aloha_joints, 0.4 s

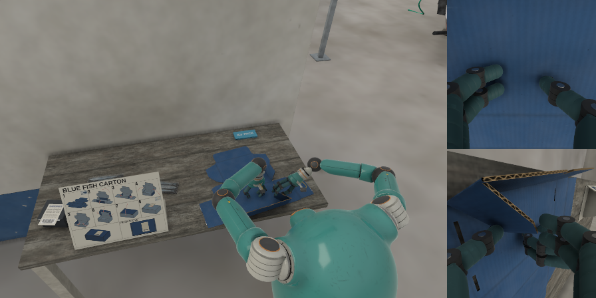R joints 54 59 -56 98 111 -48 -62, 451 -94 65, 1 76 -65, 0 65 76, 39, tips 0 -29 146, 12 27 147, -12 27 147. L joints 82 23 -72 68 74 -82 -32, 518 7 20, 2 0 -100, 6 100 0, 40, tips 0 29 146, 12 -29 147, -12 -27 146. Torso joints 470. Base. Camera -284 518 1236, 67 -28 -69, -37 -93 2
[1.433, 0.399, -1.256, 1.191, 1.285, -1.424, -0.559, 0.32, 0.000, 0.029, 0.146, 0.012, -0.029, 0.147, -0.012, -0.027, 0.146, 0.938, 1.031, -0.970, 1.716, 1.939, -0.837, -1.080, 0.31, 0.000, -0.029, 0.146, 0.012, 0.027, 0.147, -0.012, 0.027, 0.147, 0.470, 0.000, 0.000, 0.000]

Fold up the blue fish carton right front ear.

[1.421, 0.396, -1.264, 1.186, 1.279, -1.413, -0.562, 0.33, 0.000, 0.028, 0.146, 0.012, -0.031, 0.148, -0.012, -0.028, 0.146, 0.948, 1.026, -1.017, 1.784, 1.879, -0.771, -0.999, 0.32, 0.000, -0.029, 0.145, 0.012, 0.028, 0.147, -0.012, 0.028, 0.147, 0.469, 0.000, 0.000, 0.000]
